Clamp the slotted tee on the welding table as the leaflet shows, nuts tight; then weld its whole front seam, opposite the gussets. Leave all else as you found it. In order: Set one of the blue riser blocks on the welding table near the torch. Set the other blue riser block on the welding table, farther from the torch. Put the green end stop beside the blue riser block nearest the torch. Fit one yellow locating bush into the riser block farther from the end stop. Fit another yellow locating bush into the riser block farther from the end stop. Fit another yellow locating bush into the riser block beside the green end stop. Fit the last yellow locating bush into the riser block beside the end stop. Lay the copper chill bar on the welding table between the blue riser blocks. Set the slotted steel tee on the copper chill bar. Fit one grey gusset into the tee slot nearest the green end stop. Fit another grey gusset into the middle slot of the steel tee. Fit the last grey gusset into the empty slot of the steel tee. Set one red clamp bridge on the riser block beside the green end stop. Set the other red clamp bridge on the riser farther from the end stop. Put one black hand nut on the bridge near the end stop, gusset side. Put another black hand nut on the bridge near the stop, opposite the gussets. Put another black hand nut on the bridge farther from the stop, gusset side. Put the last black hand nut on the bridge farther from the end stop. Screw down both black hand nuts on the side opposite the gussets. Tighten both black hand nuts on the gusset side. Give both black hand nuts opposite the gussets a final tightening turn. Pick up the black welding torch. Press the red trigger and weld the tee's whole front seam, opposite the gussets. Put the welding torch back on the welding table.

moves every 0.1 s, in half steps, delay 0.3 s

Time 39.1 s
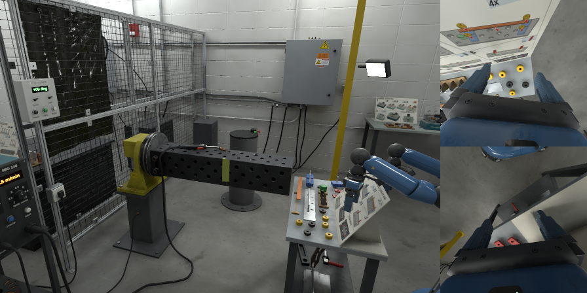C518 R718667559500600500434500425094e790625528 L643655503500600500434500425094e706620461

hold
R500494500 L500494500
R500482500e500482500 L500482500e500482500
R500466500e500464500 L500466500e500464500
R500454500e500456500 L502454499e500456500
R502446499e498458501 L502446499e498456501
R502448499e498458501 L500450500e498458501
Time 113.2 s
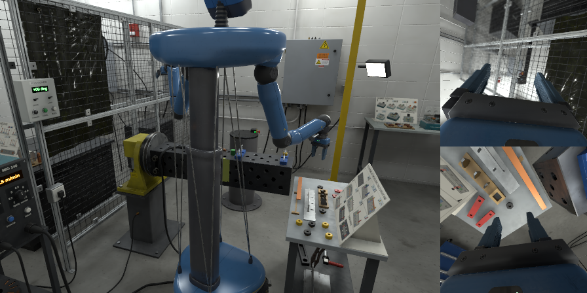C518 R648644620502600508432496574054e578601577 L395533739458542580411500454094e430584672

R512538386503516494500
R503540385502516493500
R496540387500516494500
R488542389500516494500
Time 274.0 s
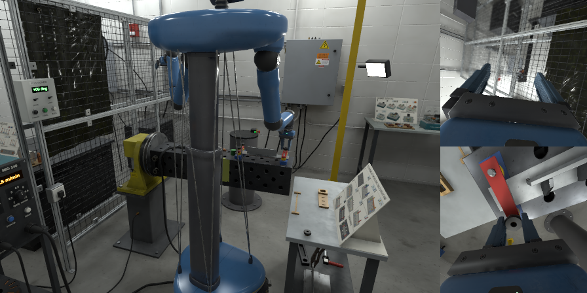C518 R608645667500600500413500550035e569582598 L394517739458542580411500454094e430569672

R501504501500616500500
R500504500500614500500
R500504500500614500500
R501504499500616500500
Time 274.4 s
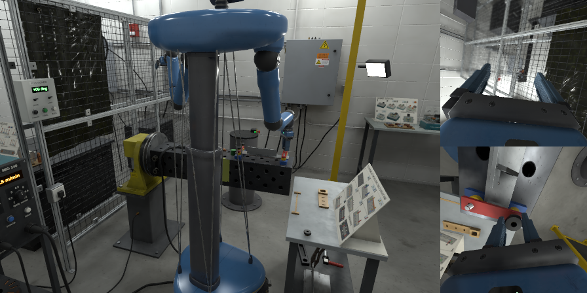C518 R608645667500600500482500598035e569582598 L394517739458542580411500454094e430569672

R501504499500616500500
R501504499500614500500
R500504500500614500500
R500504500499616501500
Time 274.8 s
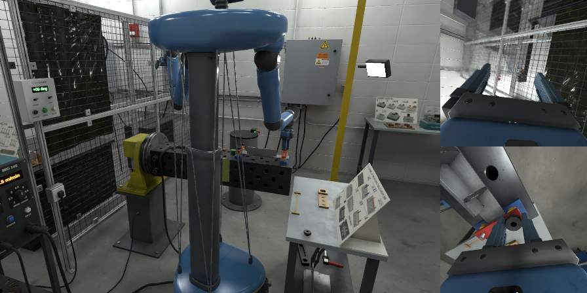C518 R608645667500600500564500577035e569582597 L394517739458542580411500454094e430569672

R500504500499608501500
R501504499500568500500
hold
hold
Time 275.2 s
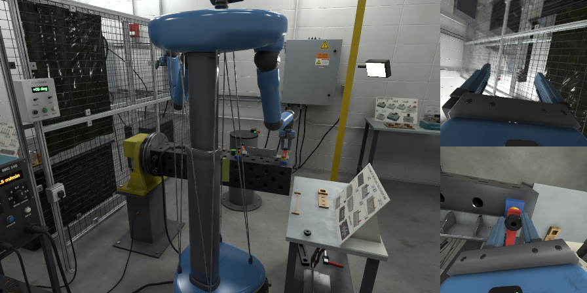C518 R608645667500600500600500492035e569582598 L394517739458542580411500454094e430569672

hold
R500500500
hold
hold
hold
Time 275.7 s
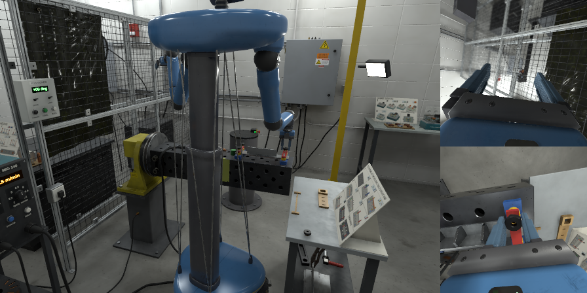C518 R608645667500600500596500473035e569582598 L394517739458542580411500454094e430569672

R500500500500500500511
hold
hold
hold
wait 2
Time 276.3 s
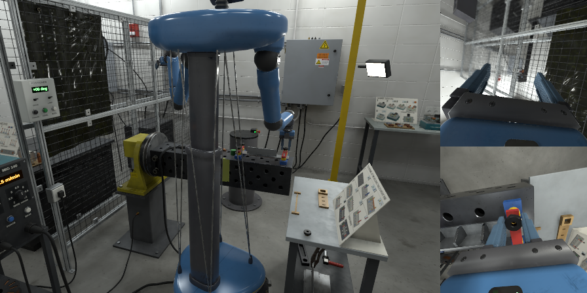C518 R608645667500600500596500473035e569582597 L394517739458542580411500454094e430569672

R501498499500500500511
R502476493
R504450485
R520452455500494500500
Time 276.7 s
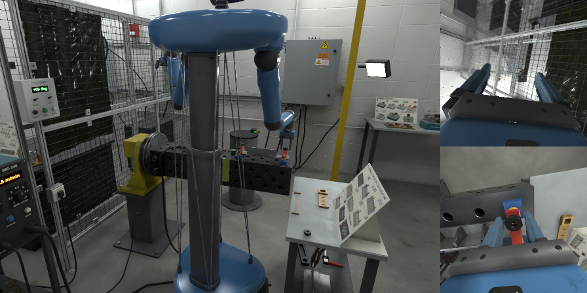C518 R608646667500600500596500473053e569582598 L395517739458542580411500454094e430569672

R539470420499488501500
R551488398499484501500
R555502391500482500500
R554512389500482500500
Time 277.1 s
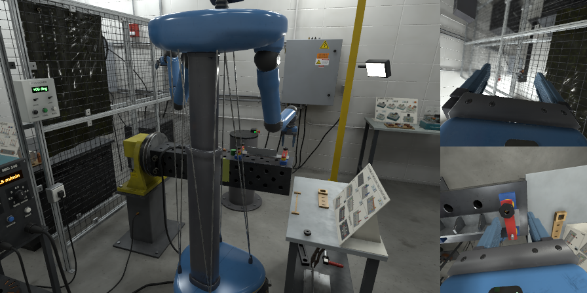C518 R611637661500600500597500476057e569583594 L394517740458542580411500454094e430569672

R551516389499480499500
R546520389499480499500
R538522387497480500500
R531522386497480500500
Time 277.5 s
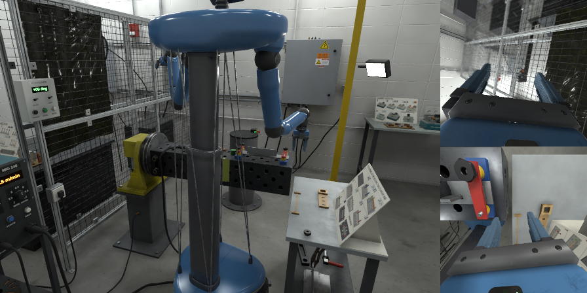C518 R623638637499600501599501489057e567588581 L395517739458542580411500454094e430569672

R527524384499478499500
R522528382500478500500
R516528381500478500500
R507530381499478499500
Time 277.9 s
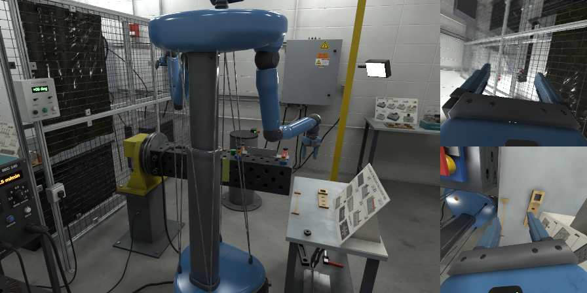C518 R631642612500600500600500505057e564590571 L394517739458542580411500454094e430569672

R499532384499476499500
R490534384497476500500
R485534384497476500500
R476536384499476499500
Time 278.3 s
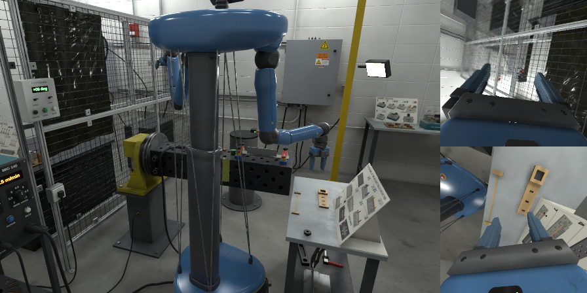C518 R633649586500600501598500522057e558591565 L395517739458542580411500454094e430569672

R469538388499474499500
R462540392497474500500
R455542393497474500500
R448544397499474499500
